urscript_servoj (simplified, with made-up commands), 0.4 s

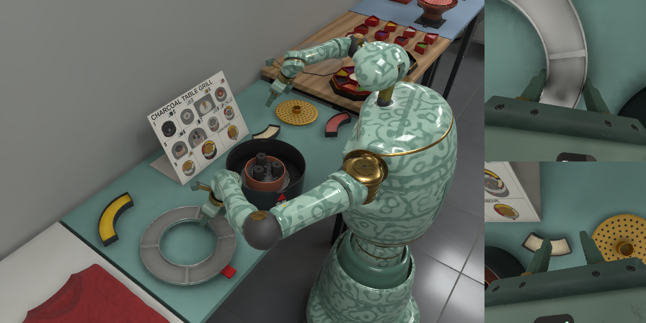R joints 106 55 -91 114 -136 96 33, 554 -246 141, 39 0 -92, -1 -100 0, 49. L joints 105 63 -112 112 -133 68 37, 537 313 19, 36 -2 -93, -4 -100 1, 60. Torso joints 236. Base. Camera 18 1128 1130, 32 -67 -67, -90 -44 0
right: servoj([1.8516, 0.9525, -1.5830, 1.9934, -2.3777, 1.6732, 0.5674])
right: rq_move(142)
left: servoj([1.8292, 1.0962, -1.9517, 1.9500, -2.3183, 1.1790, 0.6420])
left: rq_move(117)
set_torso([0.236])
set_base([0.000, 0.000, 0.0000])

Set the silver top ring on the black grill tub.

right: servoj([1.8842, 0.9542, -1.6178, 1.9953, -2.3570, 1.6525, 0.5808])
left: servoj([1.9905, 1.0930, -1.9571, 2.0770, -2.2687, 1.3147, 0.6017])
left: rq_move(140)
set_torso([0.235])
set_base([0.000, 0.000, 0.0004])
